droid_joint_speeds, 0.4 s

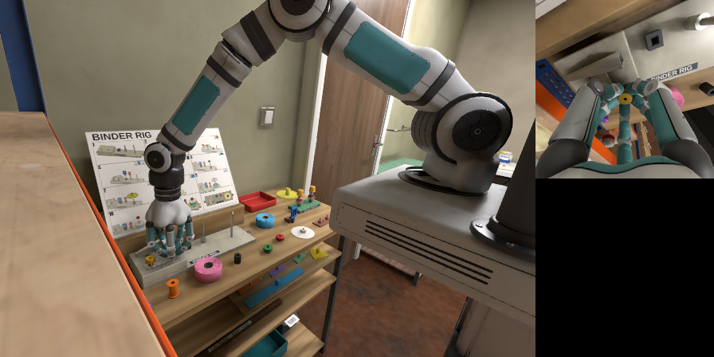R joints -37 52 91 0 37 -157, 522 352 64, 0 0 -100, -97 -24 0, 17, tips 0 -16 146, 17 -6 146, 10 13 146, -10 13 146, -15 -5 146. Torso joints 784. Base. Camera -32 563 458, 68 -66 -31, -68 -73 7

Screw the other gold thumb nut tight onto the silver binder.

[0.00, 0.00, 0.00, 0.00, -0.01, 1.89, 0.98, 0.000, 0.000, 0.000, -0.001, 0.002, -0.003, 0.000, 0.000, 0.000, 0.000, 0.000, 0.000, -0.002, 0.003, -0.002, 0.000, 0.000, 0.000, 0.000]
